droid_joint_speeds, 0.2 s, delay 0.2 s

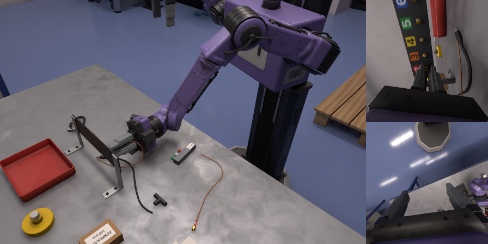R joints 154 42 61 107 97 118 -165, 393 -160 282, 0 0 -100, 0 100 0, 94. L joints 120 -10 11 88 -127 -76 -108, 720 167 77, 97 24 0, -8 32 -94, 15. Torso joints 665. Base. Camera 826 745 623, -38 -68 -63, -87 49 -1

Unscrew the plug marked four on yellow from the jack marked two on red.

[0.00, 0.00, 0.00, 0.00, 0.00, 0.00, 0.00, 0.00, 0.01, 0.01, 0.01, 0.00, 0.00, 0.03, -0.06, 1.00, 0.000, 0.000, 0.000, 0.00]
